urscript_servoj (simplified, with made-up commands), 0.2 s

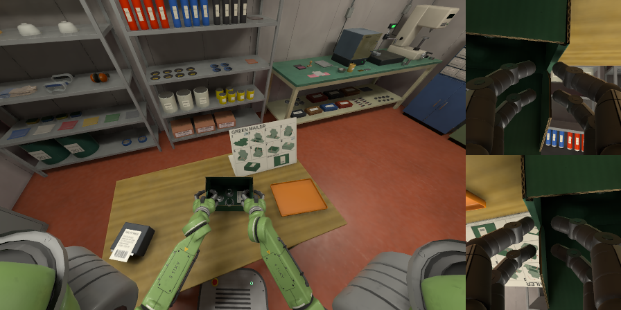R joints -31 -27 9 119 134 65 112, 461 -82 113, 80 2 -61, 1 100 5, 18, tips 18 -17 147, 18 17 146, -18 17 147, -18 -17 146. L joints -23 -55 51 96 -15 -52 -36, 456 131 114, 80 3 -60, -7 100 -5, 18, tips 18 17 146, 18 -17 147, -18 -16 147, -18 20 146. Torso joints 796. Base. Camera 108 2 820, 65 1 -76, 2 -100 0
right: servoj([-0.5431, -0.4695, 0.1501, 2.0849, 2.3382, 1.1399, 1.9483])
right: rq_move(219)
right: set_thumb([0.018, -0.017, 0.147])
right: set_index([0.018, 0.017, 0.146])
right: set_middle([-0.018, 0.017, 0.147])
right: set_ring([-0.018, -0.017, 0.146])
left: servoj([-0.3955, -0.9657, 0.8842, 1.6710, -0.2557, -0.9019, -0.6329])
left: rq_move(219)
left: set_thumb([0.018, 0.017, 0.146])
left: set_index([0.018, -0.017, 0.147])
left: set_middle([-0.018, -0.016, 0.147])
left: set_ring([-0.018, 0.020, 0.146])
set_torso([0.796])
set_base([0.000, 0.000, 0.0000])

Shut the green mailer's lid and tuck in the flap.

right: servoj([-0.5324, -0.4790, 0.1878, 2.1157, 2.3531, 1.2353, 1.8322])
right: rq_move(220)
right: set_index([0.018, 0.016, 0.146])
right: set_middle([-0.018, 0.018, 0.146])
left: servoj([-0.3829, -0.9798, 0.9085, 1.7099, -0.1749, -0.9832, -0.7033])
left: set_middle([-0.018, -0.017, 0.146])
left: set_ring([-0.018, 0.016, 0.146])
set_torso([0.794])
set_base([0.000, 0.000, 0.0003])
